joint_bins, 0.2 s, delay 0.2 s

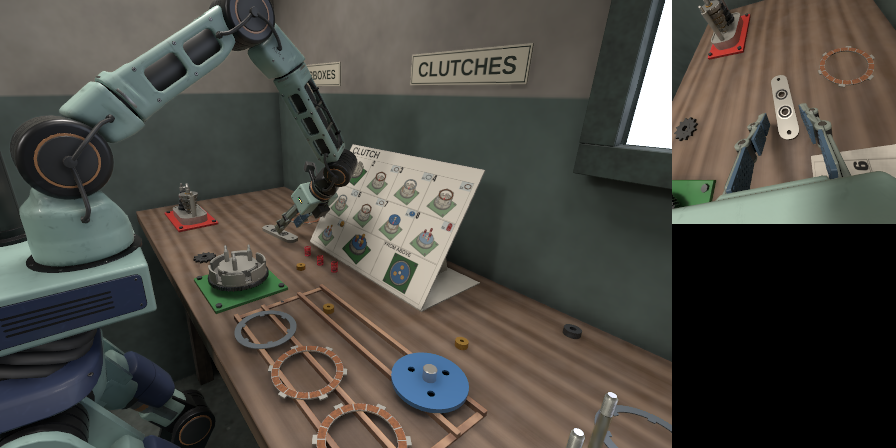R joints -9 51 -6 99 65 60 35, 497 240 52, -13 72 -68, 98 18 0, 54. Torso joints 353. Base. Camera 64 -641 417, 52 78 -35, 83 -56 0

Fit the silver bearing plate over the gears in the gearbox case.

126 131 131 129 133 122 126 101 128 128 128 128
